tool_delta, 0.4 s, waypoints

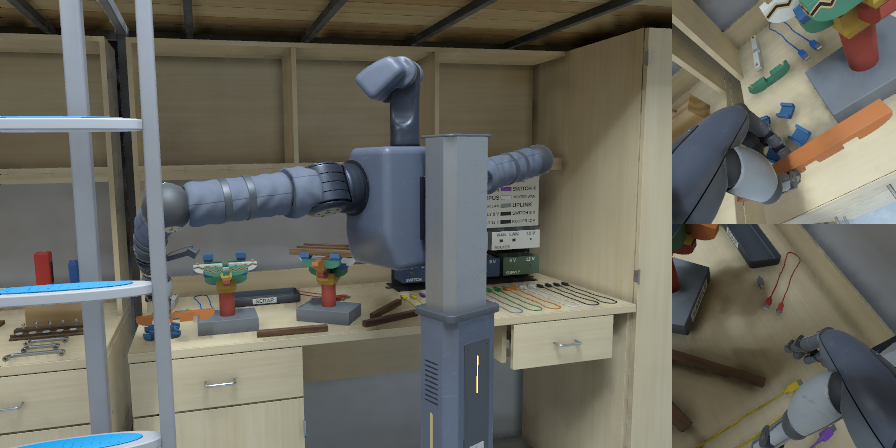R 236 321 1767, -6 96 -27, -77 12 63, 96, tips 15 -12 123, 21 106 124, 4 106 125, -13 107 122, -28 104 102. L -454 390 1411, 7 100 2, 26 0 -97, 5, tips 16 -33 125, 16 -61 125, 7 -45 63, -10 -43 56, -22 -42 51. Base. Camera 478, 0 11 99, 100 2 0

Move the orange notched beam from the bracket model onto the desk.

R500500500t500500500 L498500529500500500495t501488497i501512497m500500500r500501500l500500500
